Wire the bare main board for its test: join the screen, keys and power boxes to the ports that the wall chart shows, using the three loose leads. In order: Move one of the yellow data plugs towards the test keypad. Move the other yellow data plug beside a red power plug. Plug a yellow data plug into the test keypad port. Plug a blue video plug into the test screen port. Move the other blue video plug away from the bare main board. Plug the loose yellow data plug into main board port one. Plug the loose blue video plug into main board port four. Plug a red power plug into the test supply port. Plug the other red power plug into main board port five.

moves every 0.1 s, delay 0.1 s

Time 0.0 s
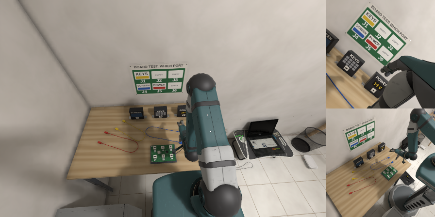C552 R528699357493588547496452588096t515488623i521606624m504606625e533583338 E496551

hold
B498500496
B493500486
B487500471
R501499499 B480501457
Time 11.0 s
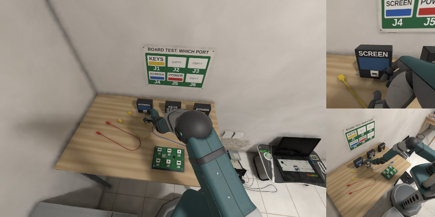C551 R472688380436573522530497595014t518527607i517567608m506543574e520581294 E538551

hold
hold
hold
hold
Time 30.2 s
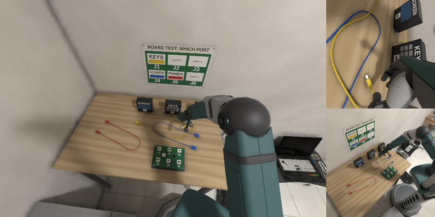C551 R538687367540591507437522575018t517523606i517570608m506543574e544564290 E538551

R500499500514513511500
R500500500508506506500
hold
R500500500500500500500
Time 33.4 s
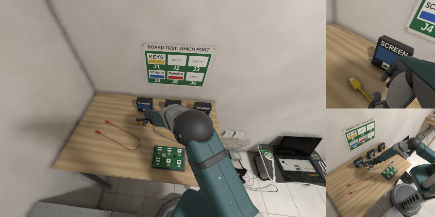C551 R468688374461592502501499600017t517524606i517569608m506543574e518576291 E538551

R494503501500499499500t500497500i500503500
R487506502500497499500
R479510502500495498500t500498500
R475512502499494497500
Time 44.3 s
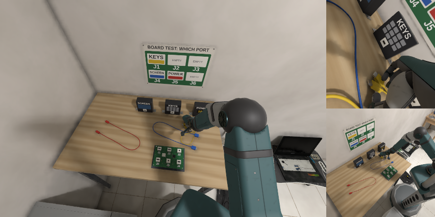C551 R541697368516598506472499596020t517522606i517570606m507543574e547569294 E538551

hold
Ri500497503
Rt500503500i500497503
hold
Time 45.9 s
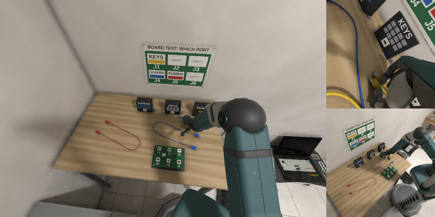C551 R540697367516599506472499596003t517532605i519557602m507543570e547569294 E538551

R502506500t500503498i499501503m500500497
R502507500t500500499i499503504m500501498
Rt500499499m500501501
R502507500
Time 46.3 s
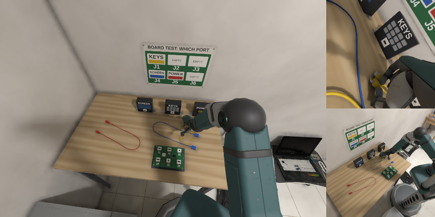C551 R540697368516599506472499596002t517533605i519557603m507544566e547569294 E538551

Rm500500503
hold
R499501500
R495492501499498500500
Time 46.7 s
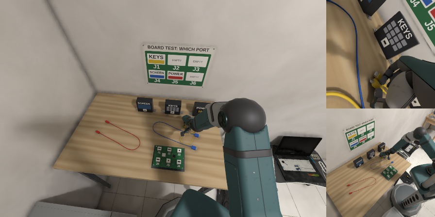C551 R540697367516599506472499596004t517532605i519556603m507544569e546569294 E538551

R480487503499496500500t501503499i500501502
R459488505499493501500i500498500
R444493505499491501500t500503499i500497499
R450498502499493501500t500503502i500497502m499500505
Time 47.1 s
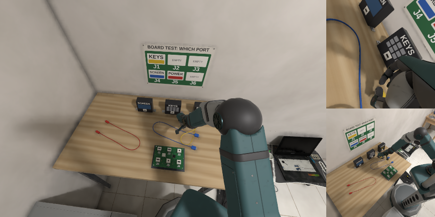C551 R528693369515599505465500594002t518534604i519558606m507544569e542567292 E538551

R473500500499497501500t499503502i500497502
Ri500497502
Rt500503501i501495500
R500500500t500503500
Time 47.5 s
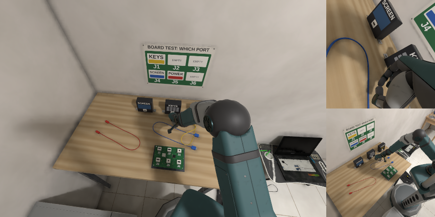C551 R518693369514599505460501592000t517537606i519554608m506544574e536568292 E538551

Rt500504500i500497499
Rt500504500
Rt501504497i501495497m500500499
R504496500500502500500t501501498i501498498
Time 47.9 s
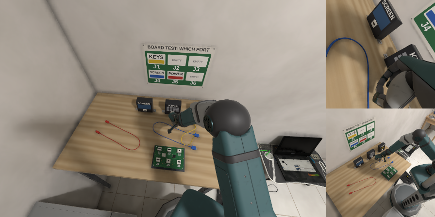C551 R518693369514599505460501592000t517540607i519552608m506544574e537568292 E538551

R512491500500504501500t500493499i499507499m501500500
R524489500499509503500t499486500i498517500m500500501
R535490502499513505500t499485502i498518501
R543494502499516505500t499489502i498512500
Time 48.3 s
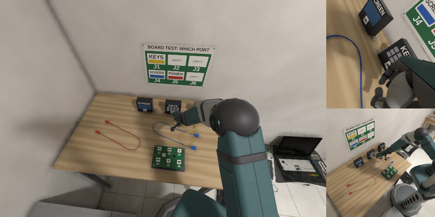C551 R525689369511599503469500595007t517531606i518563607m506544574e539565290 E538551

R546496501499517506500t500495500i499505500
R541498499499515505500
R532499498499511503500
R520499499500507502500
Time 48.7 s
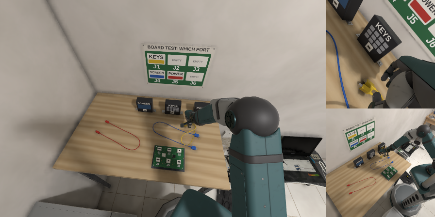C551 R542688369503600500492500600019t517524607i517571608m506544574e548563290 E538551

R510500500
hold
R501500500
Rt500501500i500499500
R496501499500498499500t500505500i500495500
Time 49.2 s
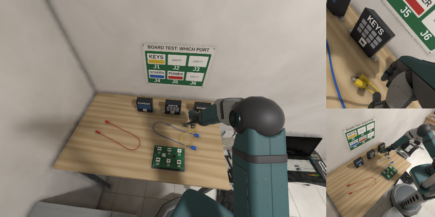C551 R546688369502600500496500600019t517524606i517571608m506544574e550563289 E538551

R489503498500496499500
R481506497500494498500i500495500
R474509495500491498500i500495500
R472513494501491498500t500501500
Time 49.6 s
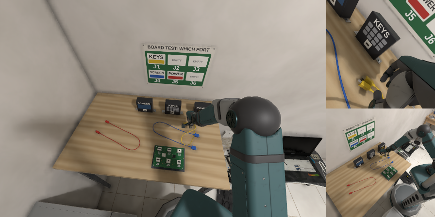C551 R541689368504600500490500600012t517528607i517566608m506544574e548564290 E538551

R476517494501493499500t500502500
R483517496500495499500i500499500
R490516497t501502498i501496498m500500499
R494511499t500501500i500499500m500500501
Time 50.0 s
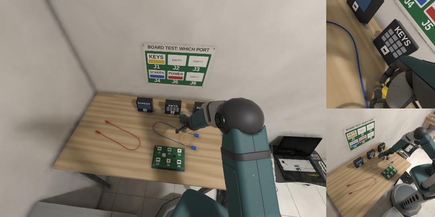C551 R532695366507600501480500598008t517530607i518563608m506544574e543567292 E538551

Rt501503499i501496499m500500499
Rt500500501i500501501m500500501
hold
R500500499500500500500
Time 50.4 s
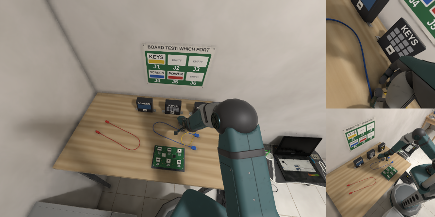C551 R530698366506600501479500598005t518532606i518561608m506543574e542569294 E538551

R501500500
R503500501
R506501502500501500500
R509501502500502500500
R510500502500502500500
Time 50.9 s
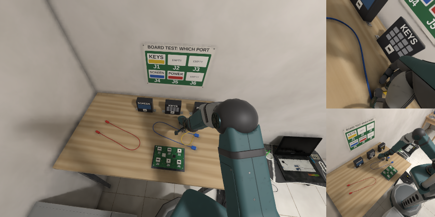C551 R532698366507600501480500598006t518532606i518562608m506544574e543570294 E538551

R510500502500502500500
R510500502500502500500
R511500502500502500500
R510500502500502500500
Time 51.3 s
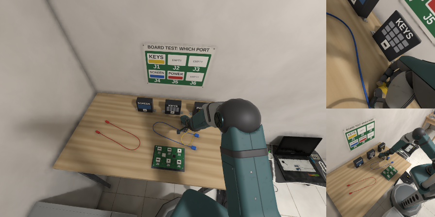C551 R536699367506600501483500598006t518532606i518562608m506544574e545570294 E538551

R507500501
R504500500500501500500
R502500500
hold
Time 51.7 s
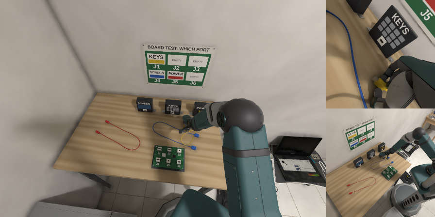C551 R539699368506600501485500599006t518532606i518562608m506544574e546570294 E538551

Rt500505500i500495500
hold
Ri500495500
Rt500501500i500499500
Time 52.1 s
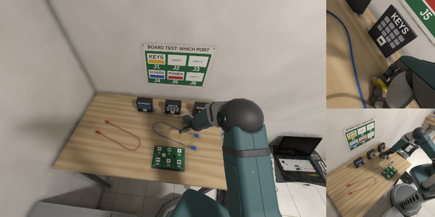C551 R539698368506600501485500599001t518535607i518559608m506544574e546570295 E538551

Rt500502497i501495497m500500499
Rt501507495i502491494m500500497
Rt501510494i502488493
R500500501m500500497
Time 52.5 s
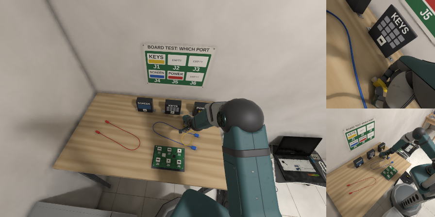C551 R539699368506600501485500599000t518536605i519557607m506543573e546570294 E538551

R500500502t501511494i502488493m500500497
R500500502t501512494m500500497
Ri501488493m500500497
Rt502512494m500500497
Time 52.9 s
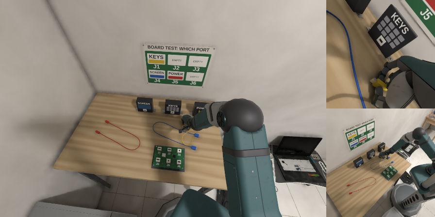C551 R539699368506600501485500599000t518536606i525555608m506544569e546570295 E538551

hold
Rm500500497
hold
hold
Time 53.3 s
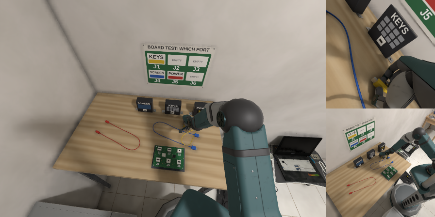C551 R539699368506600501485500599000t517535606i519556608m506544566e546570295 E538551

Rm500501498
hold
hold
R493490499500499500500
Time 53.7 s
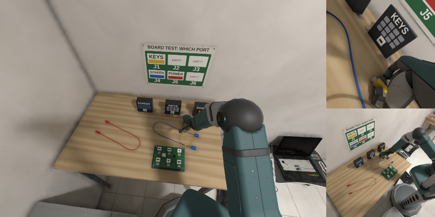C551 R539699368506600501485500599000t518536606i519556608m506544564e546570295 E538551

R483480499501497501500
R466476502504496502500
R450481504506495504500
R441488509507494505500
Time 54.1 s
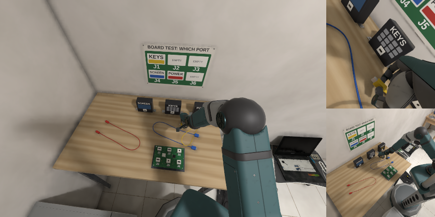C551 R534693368506600503482498598000t518536606i519556608m506545563e543566292 E538551

R439494511507494506500
R439497511507495507500
R438499510507495508500
R437500508507495508500
